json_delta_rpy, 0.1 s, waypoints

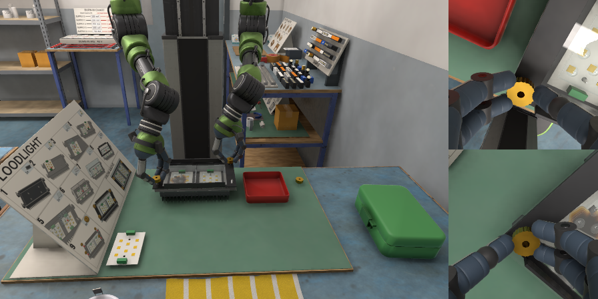R 481 -94 851, -6 4 -100, -80 60 7, 15, tips 0 -16 145, 12 16 146, -12 15 146. L 380 129 850, -2 6 -100, 33 -94 -7, 15, tips 0 17 145, 12 -15 146, -12 -16 146. Base. Camera 1183 70 1347, -87 4 -50, 5 100 1

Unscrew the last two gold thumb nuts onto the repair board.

{"right": {"position": {"x": -0.2, "y": -0.6, "z": 16.7}, "rotation": {"roll": -0.2, "pitch": 0.1, "yaw": -0.4}, "grip": 0.01, "thumb": {"thumb_x": 0.0, "thumb_y": 14.8, "thumb_z": -6.1}, "index": {"index_x": 0.0, "index_y": -10.2, "index_z": -3.8}, "middle": {"middle_x": 0.0, "middle_y": -10.8, "middle_z": -3.9}}, "left": {"position": {"x": -0.6, "y": 1.5, "z": 19.3}, "rotation": {"roll": 0.1, "pitch": 0.0, "yaw": -0.4}, "grip": 0.01, "thumb": {"thumb_x": 0.0, "thumb_y": -14.8, "thumb_z": -5.7}, "index": {"index_x": 0.0, "index_y": 9.4, "index_z": -3.4}, "middle": {"middle_x": 0.0, "middle_y": 10.6, "middle_z": -3.8}}, "base": {"forward": -0.7, "left": -0.3, "turn_left": 0.0}}
